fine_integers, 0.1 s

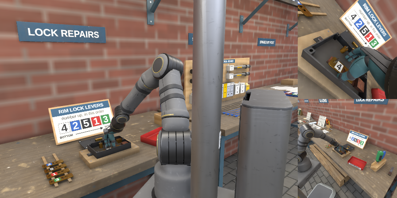R 477 -202 927, 1 0 -100, 91 -42 1, 52, tips 13 8 105, 20 72 105, 6 72 105. Base. Camera -140 523 1352, 47 -86 -20, -88 -47 -3
47709,-20224,92699,26394,16857,130,5187,1291,750,10462,1975,7221,10517,559,7175,10525,0,0,0

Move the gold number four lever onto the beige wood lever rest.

47686,-20168,92591,26395,16847,122,5192,1281,570,10452,1973,6974,10516,558,6956,10534,-8,-4,4
